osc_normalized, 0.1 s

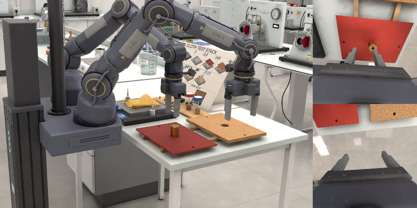R 447 -500 161, 0 0 -100, 100 0 0, 100. L 338 -239 111, 0 1 -100, 0 -100 -1, 48. Base. Camera -478 -1538 593, 48 83 -28, 87 -49 2

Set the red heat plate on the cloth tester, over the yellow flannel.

[0.000, 0.000, 0.000, 0.000, 0.000, 0.000, -0.82, -0.009, -0.054, -0.021, 0.000, 0.000, 0.000, 0.12, 0.000, 0.000, 0.000]
